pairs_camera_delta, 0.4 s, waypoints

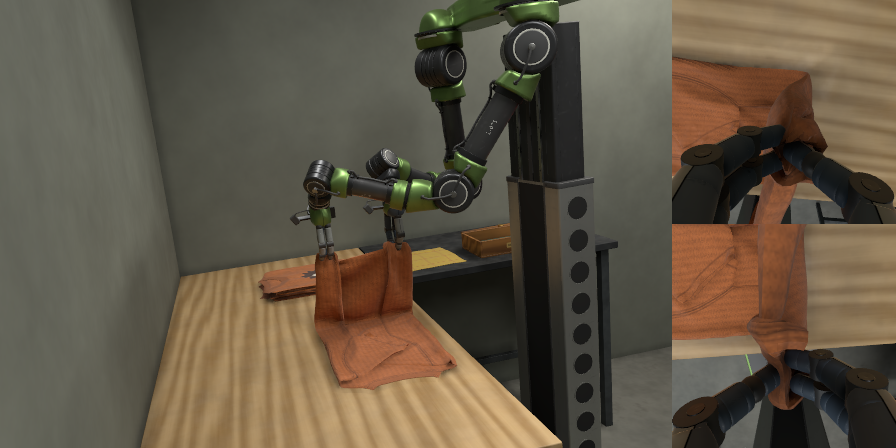R 174 59 1675, 12 97 20, -20 -17 96, 1, tips 0 -8 144, 12 9 146, -12 11 146. L -30 86 1653, 12 97 20, -20 -17 96, 0, tips 0 8 144, 12 -6 145, -12 -5 146. Base. Camera 646, -12 -97 -20

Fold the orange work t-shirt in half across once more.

R: position x=-1 y=+0 z=+1 rotation rx=-0.1 ry=+0.1 rz=+0.0 grip=-1 thumb thumb_x=+0 thumb_y=+29 thumb_z=-20 index index_x=+0 index_y=-25 index_z=-14 middle middle_x=+0 middle_y=-25 middle_z=-13 | L: position x=-1 y=+0 z=+1 rotation rx=-0.1 ry=+0.0 rz=+0.0 thumb thumb_x=+0 thumb_y=-31 thumb_z=-20 index index_x=+0 index_y=+22 index_z=-12 middle middle_x=+0 middle_y=+26 middle_z=-15 | base forward=+11 left=+111 turn_left=+0.0
